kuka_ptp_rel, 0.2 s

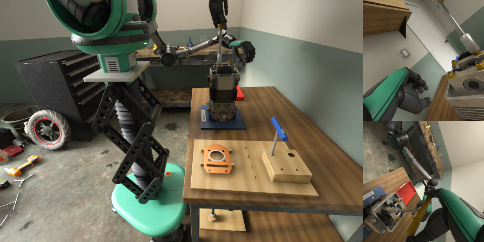R joints 131 28 -115 112 -61 32 146, 405 75 1207, 41 5 -91, -17 99 -2, 96, tips 23 -10 121, 23 117 119, 4 119 124, -15 130 111, -33 115 94. L joints 18 23 0 93 84 -67 -60, 534 166 1041, 32 -49 -81, -42 69 -59, 16, tips 15 -31 124, 21 -62 125, 4 -62 125, -12 -63 122, -28 -65 109. Torso joints 377. Base. Camera 313 -736 1242, -11 85 -51, 99 9 -6

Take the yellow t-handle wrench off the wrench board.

R: PTP_REL {A1 -0.09, A2 0.00, A3 -0.16, A4 0.06, A5 -0.16, A6 -0.18, A7 0.01}
L: GRIP(16.2)
